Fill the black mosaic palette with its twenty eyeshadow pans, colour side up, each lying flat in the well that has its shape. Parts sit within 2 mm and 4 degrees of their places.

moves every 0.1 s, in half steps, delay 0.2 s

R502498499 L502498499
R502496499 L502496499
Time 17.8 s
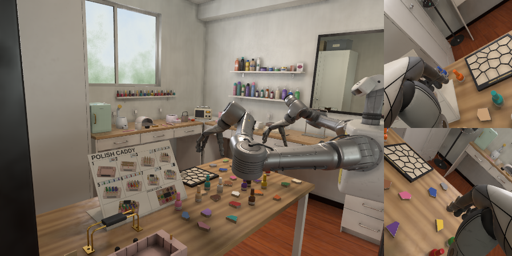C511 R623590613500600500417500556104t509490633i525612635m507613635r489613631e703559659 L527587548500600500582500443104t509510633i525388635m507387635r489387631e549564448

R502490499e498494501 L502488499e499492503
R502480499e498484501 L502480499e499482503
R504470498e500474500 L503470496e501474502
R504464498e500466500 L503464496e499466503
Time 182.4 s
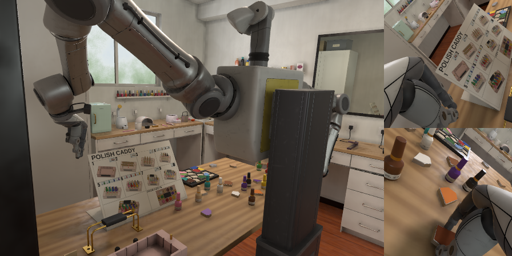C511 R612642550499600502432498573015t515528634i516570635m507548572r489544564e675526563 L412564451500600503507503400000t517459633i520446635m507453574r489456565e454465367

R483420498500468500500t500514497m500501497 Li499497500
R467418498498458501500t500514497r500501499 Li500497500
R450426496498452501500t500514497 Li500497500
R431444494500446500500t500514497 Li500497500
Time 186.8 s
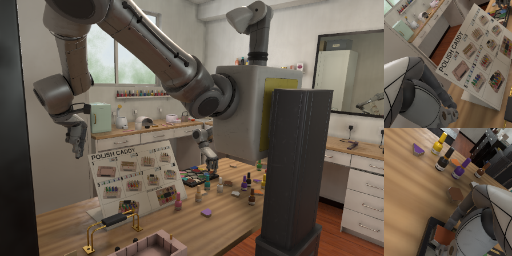C511 R535639618500600498560498420015t515528634i516570635m507549567r489546560e580546606 L412564451500600503507503400000t517459633i520446635m507453574r489456565e455465367

Rt500502500i500499500
Rt500500501i500501500
Rt500500499
Rt500500499i500502500 Li499497500
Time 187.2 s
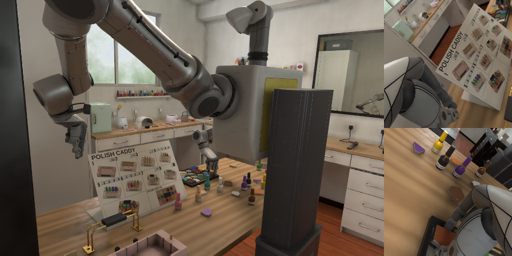C511 R535640618500600498560498420016t515527634i516570635m507549567r489546560e579546606 L412564450500600503507503400000t517459633i520446635m507453574r489456565e455465367

R502502499i500502500 Li499497500
Rt500497500i500506500 Li500497500
Ri500507500 Li500497500
Ri500507501 Li500497500
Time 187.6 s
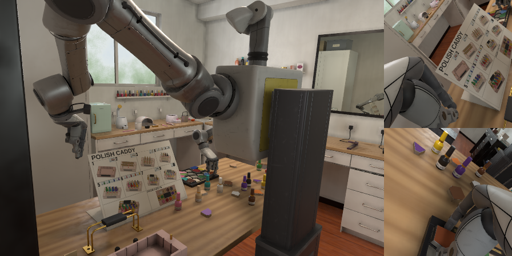C511 R535640618500600498560498420018t514525634i516571635m507549567r489546560e579547605 L412565451500600503507503400000t517459633i520446635m507453574r489456565e455465367

Rt500500501 Li500497500
Rt500501500i499504501 Li500497500
Ri499504501 Li500497500
Li500497500
Li500497500
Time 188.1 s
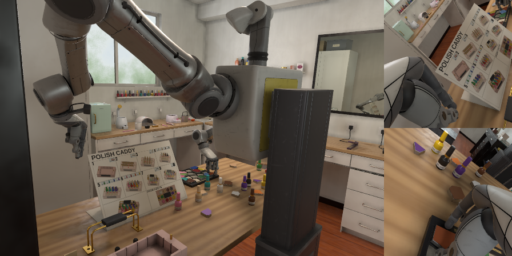C511 R535640618500600498560498420022t514524634i516576635m507549567r489546560e579547605 L412564451500600503507503400000t517459633i520446635m507453574r489456565e455465367

Li500497500
R504494498 Li500497500
R504470498 Li500497500
R512444498t499498500i500503500m500499504r500499504 Li500497500
R538428498t499494500i500505499m500498507r500499506 Li500498500
R562430496500498500500t499491500i501507499m500499509r500499506
R586448494t499491500i501507500m499500507r500499506
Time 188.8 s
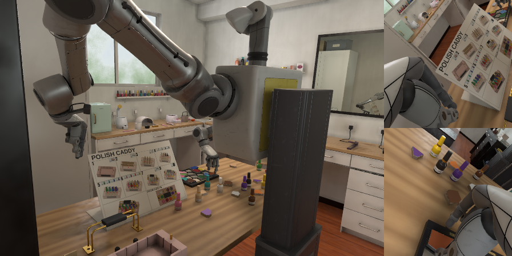C511 R536634618500600498560498420024t514524634i516580636m507548568r489546561e583542607 L412565451500600503507503400000t517459633i520446635m507453574r489456565e455465367

R604468494497498499500i500505500m499500505r500499505
R611484494r500499504
R613494493m500500502
R613498493499498498500
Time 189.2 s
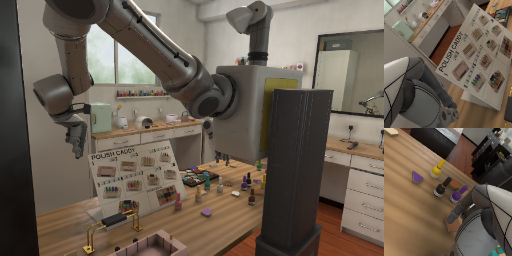C511 R549623617500600499561499421037t513515634i516587635m507547578r489544568e602532610 L412564451500600503507503400000t517459633i520446635m507453574r489456565e455465367

R613498493
R610500492499498498500
R610500492499496498500
R610498492 Li499497500
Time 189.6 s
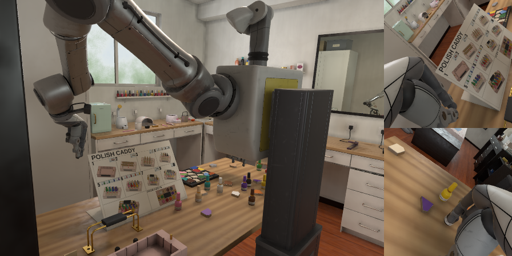C511 R576622614500600499562499422039t512513634i516589635m506547580r489544571e621525606 L412564451500600503507503400000t517459633i520446635m507453574r489456565e454465367

R610498492499498498500
R609498491499498498500 Li500497500
R609498491 Li500497500
R612498491500498500500 Li500497500
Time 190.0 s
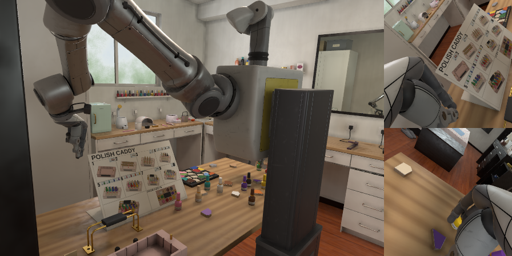C511 R600622612501600499564498423039t512513634i516589635m506547580r489544571e635517601 L412564451500600503507503400000t517459633i519446635m507453574r489456565e454465367

R610498492500496500500 Li500497500
R609498491 Li500497500
R609500491500498500500 Li500497500
R608504493 Li500497500
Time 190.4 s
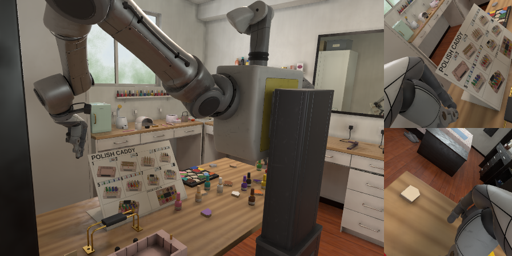C511 R624622610501600498566498424039t512513634i516589635m506547580r489544571e646508594 L412564451500600503507503400000t517459633i520446635m507453574r489456565e454465367

R605512493499498498500 Li500497500
R598526492 Li500497500
R580536493502498499500 Li500497500
R550544496 Li500497500
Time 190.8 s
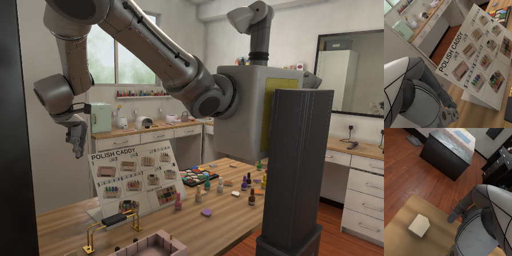C511 R648623608501600498566497425039t512513634i516589635m506547580r489544571e652503589 L412564451500600503507503400000t517459633i520446635m507453574r489456565e454465367

R525540496 Li500497500
R507520496 Li500497500
R501504497 Li500498500
hold
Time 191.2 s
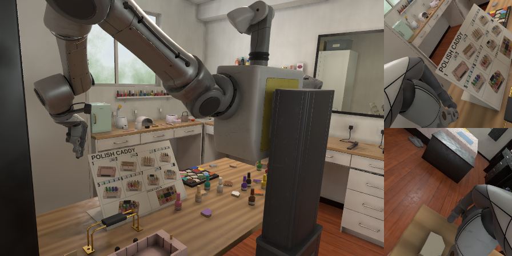C511 R660632607502600498567497426039t512513634i516589635m506547580r489544571e653508589 L412564451500600503507503400000t517459633i520446635m507453574r489456565e454465367

hold
hold
hold
R499498498
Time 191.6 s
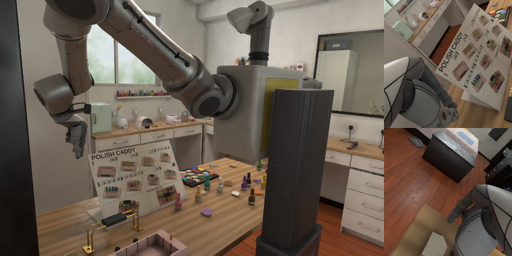C511 R660633606502600498567497426039t512513634i516589635m506547580r489544571e653509589 L412564451500600503507503400000t517459633i520446635m507453574r489456565e454465367

hold
R498498496
Li499497500
Li499497500
Li500497500
R499508498e492508507 Li500497500
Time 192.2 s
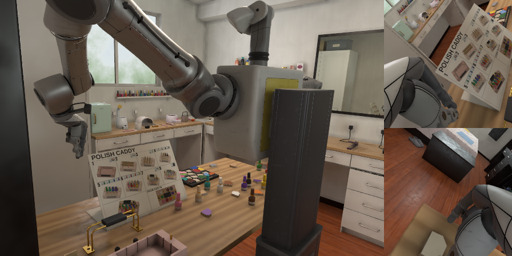C511 R660633606502600498567497426039t512513634i516589635m506547580r489544571e653509589 L412564451500600503507503400000t517459633i520446635m507453574r489456565e454465367

R497520499e490514508 Li500497500
R497528499 Li500497500
R499534498 Li500497500
R499532498 Li500497500
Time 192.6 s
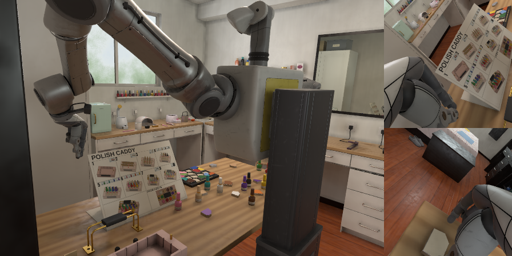C511 R659636606502600498567497426039t512513634i516589635m506547580r489544571e652510590 L412564451500600503507503400000t517459633i520446635m507453574r489456565e454465367

R501524497 Li500497500
R501512497 Li500497500
Li500497500
Li500497500
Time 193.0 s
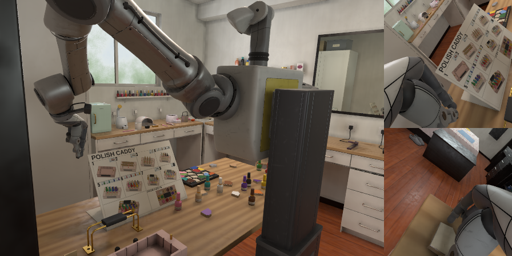C511 R659642606502600498567497426039t512513634i516589635m506547580r489544571e650517591 L412564451500600503507503400000t517459633i520446635m507453574r489456565e454465367

Ri500499500 Li500497500
Rt500503500i500495500 Li500498500
hold
Ri500495500
Rt500502500i500495500
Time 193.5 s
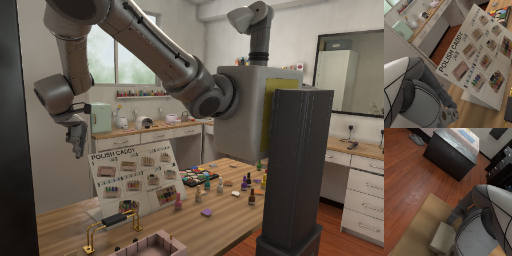C511 R659643606502600498567497426036t513514634i516586635m506547580r489544571e650517591 L412564451500600503507503400000t517459633i520446635m507453574r489456565e454465367

Ri500495500
Rt500502500i500495500
Rt500503500i500495500
Rt500504500i501500500
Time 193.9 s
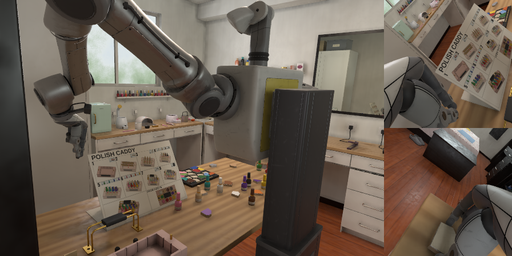C511 R659643606502600498567497426031t513516634i516580635m507547580r489544571e650517591 L412564451500600503507503400000t517459633i520446635m507453574r489456565e454465367

Rt500504500i501496499
Rt500509499i501490498m500500497r500500497
Rt501513498i501485497 Li500497500
Rt501513498m500500496r500500497 Li500497500
Rt501514498i501485497m500500497r500500497 Li499497500
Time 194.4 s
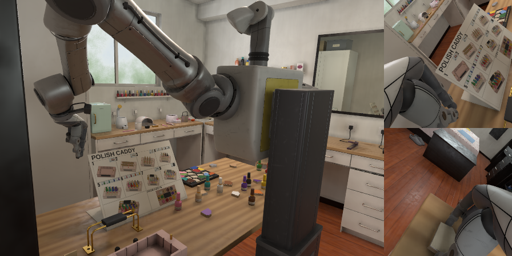C511 R659643606502600498567497426029t513518634i517579635m507547578r489544570e650517591 L412564451500600503507503400000t517459633i520446635m507453574r489456565e454465367

Rt501514498m500500497r500500497 Li499497500
Rt501514498m500500497r500500497 Li500497500
Rt501515498m500500497r500501497 Li500497500
Rt501515498m500500497r500501497 Li500497500
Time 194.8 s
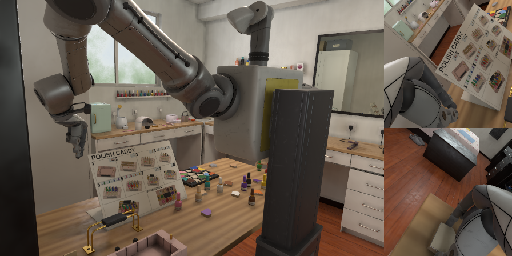C511 R659643606502600498567497426028t513518634i516578635m507547574r489544566e650517591 L412564451500600503507503400000t517459633i519446635m507453574r489456565e454465367

R499480498t501515498m500500497r500501497 Li500497500
R499456498500504500500t501515498m500500497 Li500497500
R494434497500514500500t501515498m500501497r500501498 Li500497500
R485420497500522500500t501515498 Li500497500
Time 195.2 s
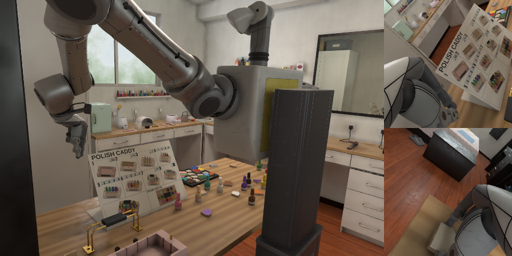C511 R659640606502600498567497426028t513518634i516578635m507547570r489545562e651516591 L412564451500600503507503400000t517459633i520446635m507453574r489456565e454465367

R465416494498530501500t501515498m500501499r499501499 Li500497500
R443420492498536501500t501515498 Li500497500
R424438491498542501500t501515498 Li500498500
R412458489498546501500t501515498
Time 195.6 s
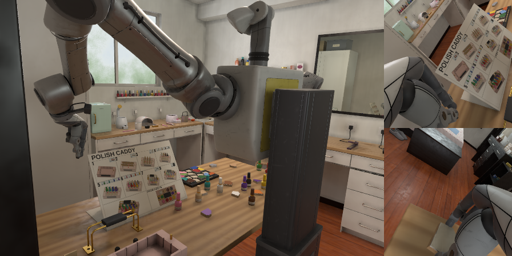C511 R655625606502600498555498417029t513518634i516578635m507548568r489546560e653503588 L412564451500600503507503400000t517459633i520446635m507453574r489456565e454465367

R405476488498548501500t501515498
R403490489499550503500t501515498
R401498490499552503500t500515498
R405500488498552501500t500515498 Li500497500
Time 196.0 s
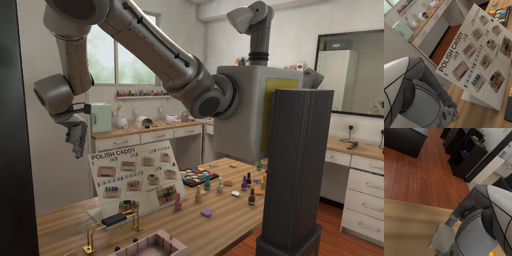C511 R634615605501600498520497402029t513518634i516578635m507548568r488546560e653499588 L412564451500600503507503400000t517459633i520446635m507453574r489456565e454465367

R406500487501554502500t500515498 Li500497500
R405498488501556502500t500515498 Li500497500
R407498489499556503500t500515498 Li499497500
R409500488499558503500t500515498 Li499497500
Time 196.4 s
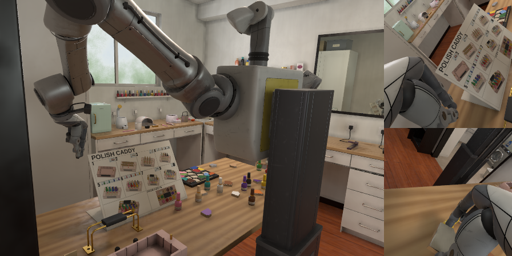C511 R613615603501600498481498402029t513518634i516578635m507548568r488546560e651502590 L412564451500600503507503400000t517459633i520446635m507453574r489456565e454465367

R409500488501558502500t500515498i502486498 Li500497500
R409498488502558504500t500515498 Li500497500
R409498488502558504500t500515497e495500503 Li500497500
R409498488501558502500t500515498 Li500497500
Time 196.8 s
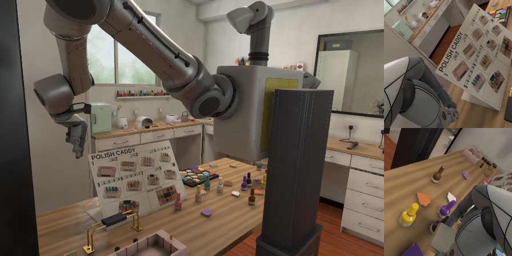C511 R593615602500600498442498418029t513518634i516578635m507548568r488546560e650504590 L412564451500600503507503400000t517459633i520446635m507453574r489456565e454465367

R410498490501558502500t500514498 Li500498500
R409498488502558504500t500514498
R407498489502558504500t500514498
R409498488501556502500t500514498 Li500497500
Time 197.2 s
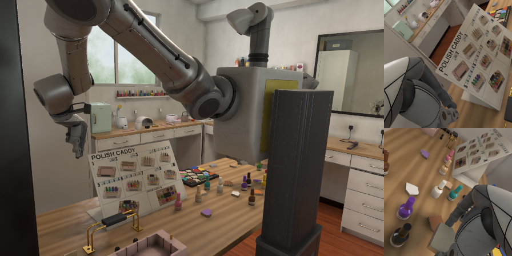C511 R573615601499600498413499450029t513518634i516578636m507548568r488546560e649505592 L412564451500600503507503400000t517459633i520446635m507453574r489456565e455465367

R406498487501556502500t500514498 Li500497500
R403498489502556504500t500514498 Li500497500
R400498488502554504500t500514498 Li500497500
R399496487501552502500t500514498e399494548 Li500497500
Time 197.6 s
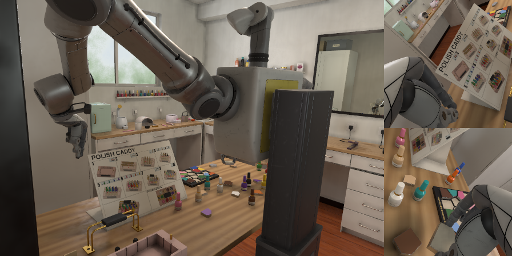C511 R553615599499600499400499490029t513518634i516578636m507548568r488546560e644508596 L412564451500600503507503400000t517459633i520446635m507453574r489456565e455465367

R400498488501550502500t500514498e398508542 Li500497500
R405506488502548499500t500514498e397526536 Li500497500
R406520487502546499500t500514498e389542531 Li500497500
R409534488504544500500t500514498e385554524 Li500497500
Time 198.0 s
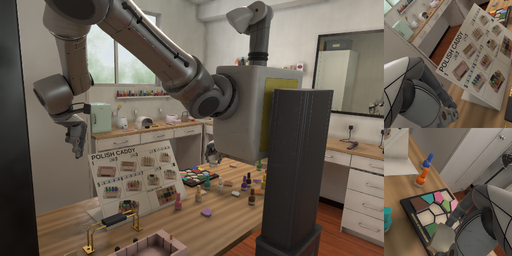C511 R531616598497600499404498528029t513518634i516578636m507548568r488546560e624508606 L412565451500600503507503400000t517459633i520446635m507453574r489456565e454465367

R424554491504538500500t500515498e395570512 Li499497500
R443568492503532501500t500514498e417576502 Li499497500
R467568493503524501500t500514498e443572495 Li500498500
R486560496503518501500t500515498e464560492
